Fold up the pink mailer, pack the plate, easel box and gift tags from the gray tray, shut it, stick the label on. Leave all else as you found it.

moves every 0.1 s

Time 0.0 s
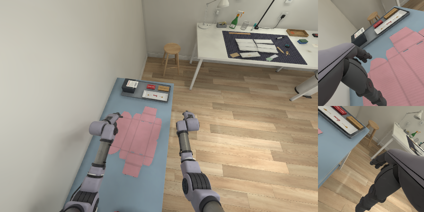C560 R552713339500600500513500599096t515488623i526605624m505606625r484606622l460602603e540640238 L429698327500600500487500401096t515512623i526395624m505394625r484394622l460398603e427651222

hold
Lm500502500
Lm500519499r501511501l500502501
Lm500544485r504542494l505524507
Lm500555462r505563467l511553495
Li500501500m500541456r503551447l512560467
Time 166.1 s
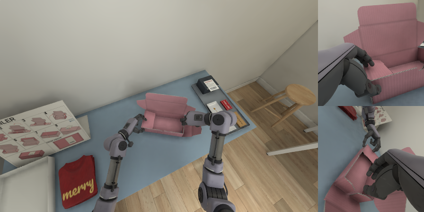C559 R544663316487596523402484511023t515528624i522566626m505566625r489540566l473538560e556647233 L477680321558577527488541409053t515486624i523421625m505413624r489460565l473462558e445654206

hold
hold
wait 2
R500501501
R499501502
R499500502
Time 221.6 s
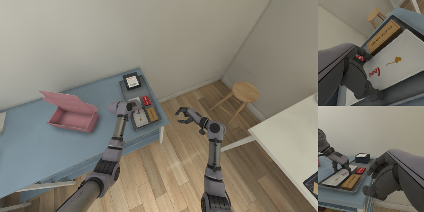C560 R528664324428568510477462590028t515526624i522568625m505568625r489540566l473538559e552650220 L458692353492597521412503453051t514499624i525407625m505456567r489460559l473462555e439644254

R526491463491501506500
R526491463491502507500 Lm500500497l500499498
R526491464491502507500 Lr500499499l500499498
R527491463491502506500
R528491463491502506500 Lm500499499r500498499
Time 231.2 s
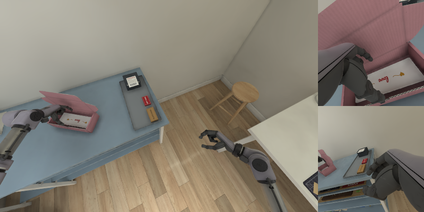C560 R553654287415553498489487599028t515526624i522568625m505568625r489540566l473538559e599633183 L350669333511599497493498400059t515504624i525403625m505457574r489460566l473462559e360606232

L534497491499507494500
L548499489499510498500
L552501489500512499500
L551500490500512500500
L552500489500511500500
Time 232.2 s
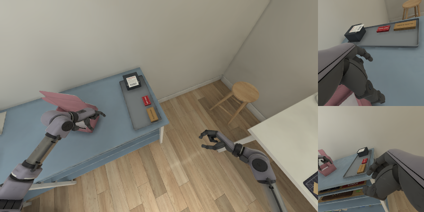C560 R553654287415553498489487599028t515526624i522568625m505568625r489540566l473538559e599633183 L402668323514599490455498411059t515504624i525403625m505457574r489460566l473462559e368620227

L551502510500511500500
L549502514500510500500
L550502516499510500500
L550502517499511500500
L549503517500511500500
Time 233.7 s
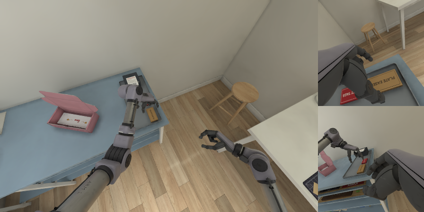C560 R553654287415553498489487599028t515526624i522568625m505568625r489540566l473538559e599633182 L484672348506598484412498453059t515504624i525403625m505457574r489460566l473462559e452634267

hold
L498501499500500500500
L500500500
hold
L499505500t500495500i499505500
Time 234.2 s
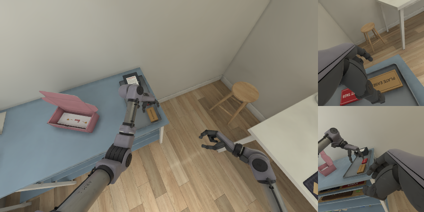C560 R553654287415553498489487599028t515526624i522568625m505568625r489540566l473538559e599633183 L484672348506598484412498453059t515504624i525403625m505457574r489460566l473462559e453633267

L499515500t500494500i499506500
L499522499500499500500t500494500i499506500
L499523499t500494500i499506500
L498523499t500495501i500505501
L498522499t501484500i499515500m500500498r500500498l500500498
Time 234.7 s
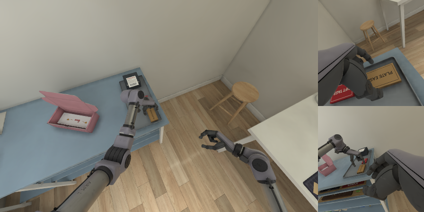C560 R553654287415553498489487599028t515526624i522568625m505568625r489540566l473538559e599633183 L483684347506598483412498452044t515495625i524413626m505457574r489460566l473462559e452634266

L498520499t500499500i500501500m500499500r500500501l500501500
L499517500t500491499i499508499m500500499r500500499l500500499
L500513500t500506500i501493500m500500501r500500501l500500501
L501509500t500504500
L499508499i501493500r500500501
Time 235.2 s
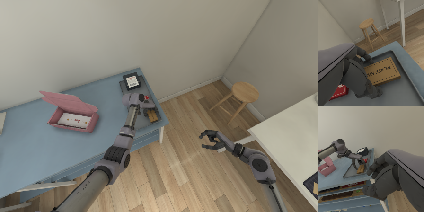C560 R553654287415553498489487599028t515526624i522568625m505568625r489540566l473538559e599633183 L482692347507598484412498452041t515492625i524414626m505456574r489460566l473462559e451634267

Li500498500
hold
Lt500501500
Li500501500
Lt500497500i500503500
Lt500494500i499506500
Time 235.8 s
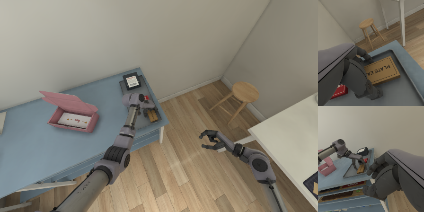C560 R553654287415553498489487599028t515526624i522568625m505568625r489540566l473538559e599633183 L482692347506598484412498452042t515492625i524415626m505456574r489460566l473462559e451634267

Lt500490500i499509500
Lt500491500i499511500
Lt500491500i499511500
Lt500501500i500502500
Lt501495499i500505499m500500498r500500498l500500498
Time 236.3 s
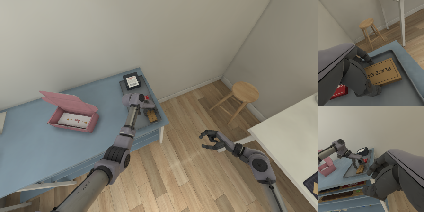C560 R553654287415553498489487599028t515526624i522568625m505568625r489540566l473538559e599633183 L482692347506598484412498452034t515488625i523421626m505456574r489460566l473462559e451634267

L500501500t501492499i499508498m500500497r500500497
Lm500500497l500500497
Lt501489499i499511499m500500497r500500497
Lm500500497r500500497l500500498
Lm500500497l500500498
Lt501489499m500500497r500500497l500500498
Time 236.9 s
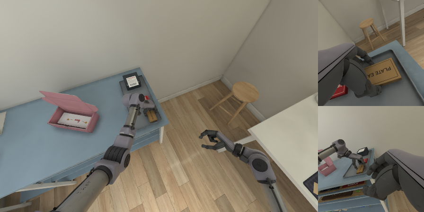C560 R553654287415553498489487599028t515526624i522568625m505568625r489540566l473538559e599633183 L482692347506598484412498452032t515487624i523423626m505456569r489460561l473462555e451634267

L500499500
L500496500i499510498m500500497r500499497l500499498
L500494500
L500491500t502489499m500500497r500499498l500499498
L500488500
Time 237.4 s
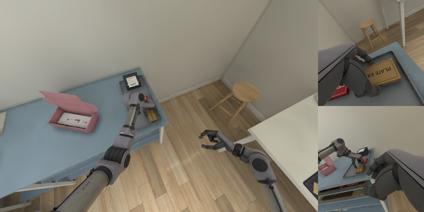C560 R553654287415553498489487599028t515526624i522568625m505568625r489540566l473538559e599633183 L482690347506598484412498452032t514487624i523423626m505456565r488459557l473462553e451634266

L500486500
L500476500m500499499r500498499l500499499
L500460500
L490456497500498500500
L474467492500494500500
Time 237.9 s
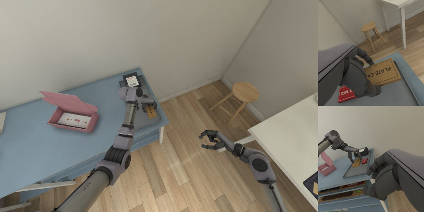C560 R553654287415553498489487599028t515526624i522568625m505568625r489540566l473538559e599633183 L481673347507599485413498451033t514487624i523423626m505455563r488457556l472460551e451635265

L460481486499492500500
L452492483499490500500
L450498483499489500500
L449501482499489500500
L450501483500490500500
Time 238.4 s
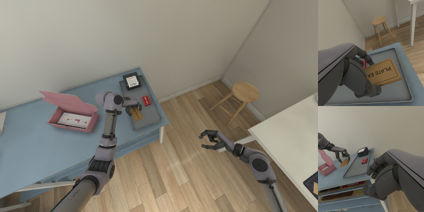C560 R553654287415553498489487599028t515526624i522568625m505568625r489540566l473538559e599633183 L456668339509598485423498436033t514487624i523423626m505455563r488457556l472460551e431643255

L449500483500489500500
L449500483500489500500
L450500483499489500500
L450500483499489500500
L450500483500489500500
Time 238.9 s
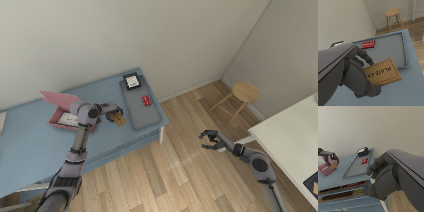C560 R553654287415553498489487599028t515526624i522568625m505568625r489540566l473538559e599633183 L428668330512598487439497421033t514487624i523423626m505455563r488457556l472460551e399641240

L448500483500489500500
L448500485500489499500
L449500490500489499500
L448500494500489500500
L447500499500489500500
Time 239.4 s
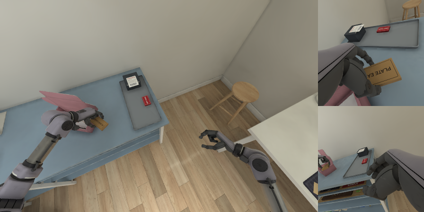C560 R553654287415553498489487599028t515526624i522568625m505568625r489540566l473538559e599633183 L399668323515598490457497410033t514487624i523423626m505455563r488457556l472460551e366618227

L448499504501489500500
L448500508500488501500
L447500510500488501500
L448500511500488500500
L447500511500488500500
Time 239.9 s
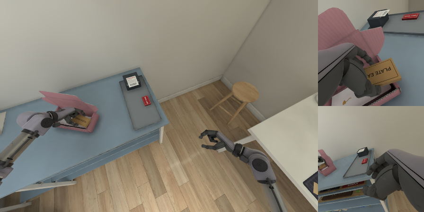C560 R553654287415553498489487599028t515526624i522568625m505568625r489540566l473538559e599633183 L374668328516598493475498403033t514487624i523423626m505455563r488457556l472460551e358603228

L448500511500488501500
L448500511500489501500
L461500508500492501500
L483500504500496501500
L497501500
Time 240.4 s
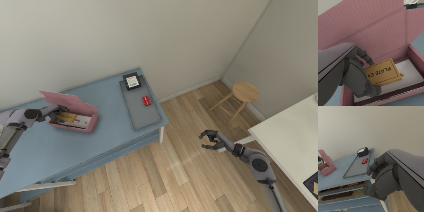C560 R553654287415553498489487599028t515526624i522568625m505568625r489540566l473538559e599633183 L349668333517598497494498400033t514487624i523423626m505455563r488457556l472460551e360605234

hold
hold
L501508507
L503518513
L504525510
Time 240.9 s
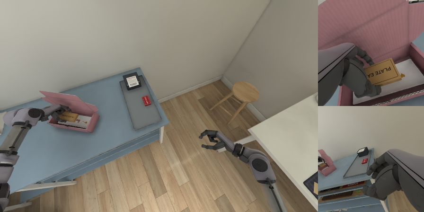C560 R553654287415553498489487599028t515526624i522568625m505568625r489540566l473538559e599633183 L349671335517599497494497400033t514487624i523423626m505455563r488457556l472460551e364611238

L502527503
L500527499
L500525500501499500500t503489499l500499500
L500522501
L500520500
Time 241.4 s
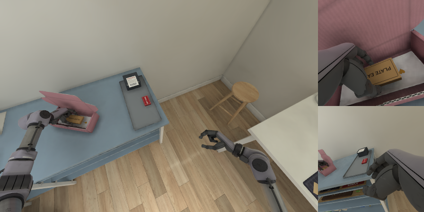C560 R553654287415553498489487599028t515526624i522568625m505568625r489540566l473538559e599633183 L350685337517598497495498400033t515487624i523423626m505455563r488457556l472460551e372619242

L500514500
L500509500
hold
L500502499
hold
L500501499t500490499
Lt500493499i499508499
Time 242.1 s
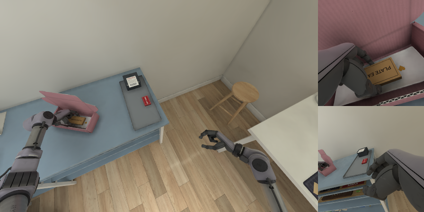C560 R553654287415553498489487599028t515526624i522568625m505568625r489540566l473538559e599633183 L350690337517599497495498400032t516486624i523422626m505455563r488457556l472459551e374621244

Lt500498500i500503500
Lt500501500i500499500
hold
Lt500501500i500499500
Lt500502500i500499500
Lt500505500i500496500
Lt500509500i501492500m500501503r500501503l500501502
Lt499510500i501490500m500500506r500503506l501502505
Lt498511500i501489500m500500506r500503506l501502506
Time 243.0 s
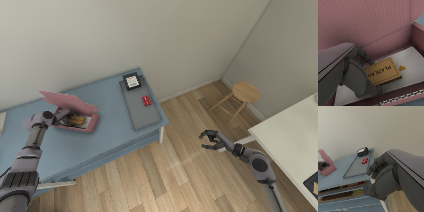C560 R553654287415553498489487599028t515526624i522568625m505568625r489540566l473538559e599633183 L350690337517599497495498400035t517488624i523420625m505456566r488458558l472461553e374621244

Lt498511500i501489500m500500506r500502506l500502505
Lt497512500i501488500m500501505r500500505l500501504
Lt497512500i501487500m500501504
Lt497513499i501486499m500500503r500500502
Li502485499
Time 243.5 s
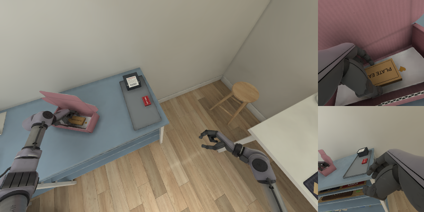C560 R553654287415553498489487599028t515526624i522568625m505568625r489540566l473538559e599633183 L350689337517599498495498400038t516490625i524418625m505456574r489460566l473462559e374621244

Lt496514498i501485499
Li501484499
Lt496515499i502484499
Li502483499
L501501498t496515499i502482499
L501496498t496515498
L501484498t497512498i501486498
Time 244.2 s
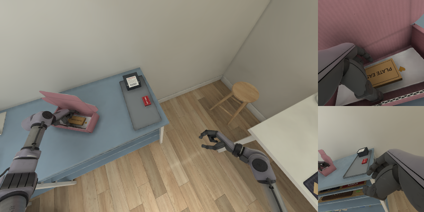C560 R553654287415553498489487599028t515526624i522568625m505568625r489540566l473538559e599633183 L350688337517598497495498400058t513503624i525403625m505456574r489460566l473462559e373620243

L500468501t501493500i499508500
L499464500t503489501i499512501
L500468499500500501500i499511501
L501479498501500507500
L502489497502500514500
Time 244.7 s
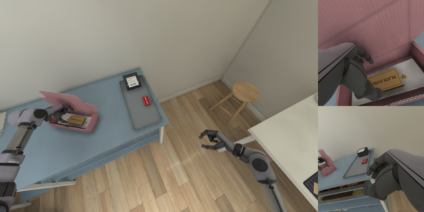C560 R553654287415553498489487599028t515526624i522568625m505568625r489540566l473538559e599633183 L350672336512599498495499400044t515494624i524413625m505456574r489460566l473462559e364612236

L504495495502500517500t500499500
L504495495503500519500
L503495496503500518500
L503496496503500518500
L504496497503500518500
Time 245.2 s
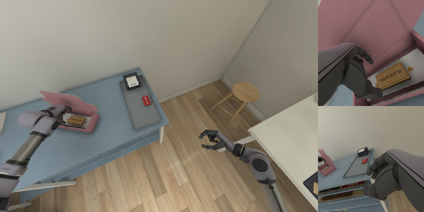C560 R553654287415553498489487599028t515526624i522568625m505568625r489540566l473538559e599633183 L350669334478597504495503400043t515494624i524414625m505456574r489460566l473462559e363614227

L507497496503501518500
L516497493503505514500
L526497490502509509500
L538498488501513505500
L548500487500515501500
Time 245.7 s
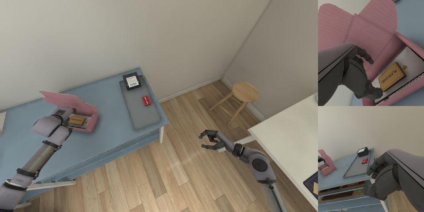C560 R553654287415553498489487599028t515526624i522568625m505568625r489540566l473538559e599633183 L361667330458590513482506402043t515494624i524414625m505456574r489460566l473462559e366618220

L552501489500516500500
L552501493500517500500
L553501499499516499500
L551501506499515499500
L551502515500513499500
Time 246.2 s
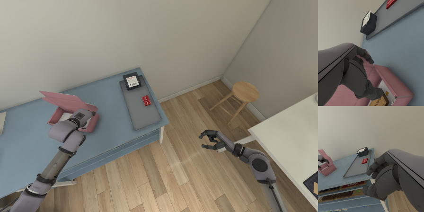C560 R553654287415553498489487599028t515526624i522568625m505568625r489540566l473538559e599633183 L390668328464590525453506412043t515494624i524414625m505456574r489460566l473462559e378632216

L547502522500510500500
L546502526500510500500
L545502528500510500500
L544502529500509500500
L544502529500509500500
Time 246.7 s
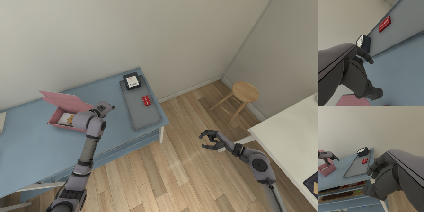C560 R553654287415553498489487599028t515526624i522568625m505568625r489540566l473538559e599633183 L416669342469590531438506422043t515494624i524414625m505456574r489460566l473462559e410648232

L543502529500509500500
L543502528500509499500
L544502528500509499500
L544502529500510500500
L544502529500510500500
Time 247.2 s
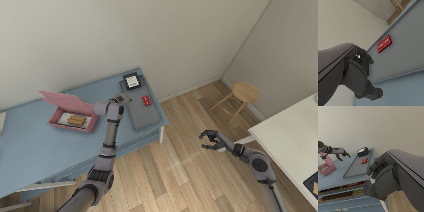C560 R553654287415553498489487599028t515526624i522568625m505568625r489540566l473538559e599633183 L441670357475590536424505435043t515494624i524414625m505456574r489460566l473462559e435647249

L543502529500509500500
L544502529500509500500
L544502528501509500500
L543502528501509500500
L540502526500509499500
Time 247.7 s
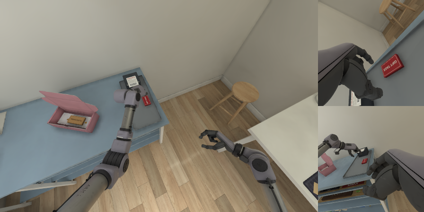C560 R553654287415553498489487599028t515526624i522568625m505568625r489540566l473538559e599633183 L466672373482590540414505449043t515494624i524414625m505456574r489460566l473462559e451636264

L524500516
hold
L499501499500500500500
hold
hold
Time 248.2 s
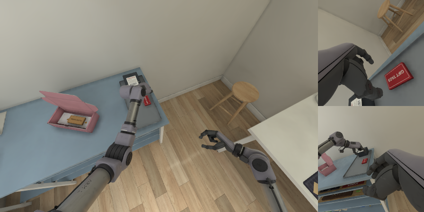C560 R553654287415553498489487599028t515526624i522568625m505568625r489540566l473538559e599633183 L472672377484590540412505453043t515494624i524414625m505456574r489460566l473462559e454632269

hold
hold
hold
L499501500
hold
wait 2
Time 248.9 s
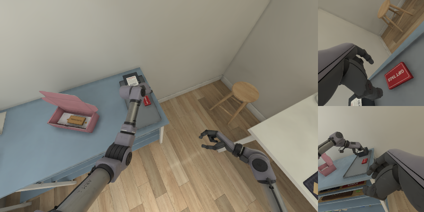C560 R553654287415553498489487599028t515526624i522568625m505568625r489540566l473538559e599633183 L472672377484590541412506453043t515493624i524414625m505456574r489460566l473462559e453632269

L500510500i500502500
L500520499t500495500i499506500m500500499r500500499
L499524499500501500500t500499500i500501500m500501500r500500501
L499522499r500500501
L498522500r500500501
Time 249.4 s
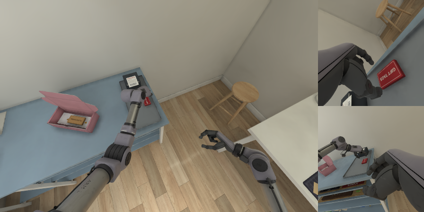C560 R553654287415553498489487599028t515526624i522568625m505568625r489540566l473538559e599633183 L472681377484590541412506454040t515492624i524416625m505457574r489460567l473462559e452632269

L498522499
L499519499m500499500r500500499
L500515500
L501512500
L500510500
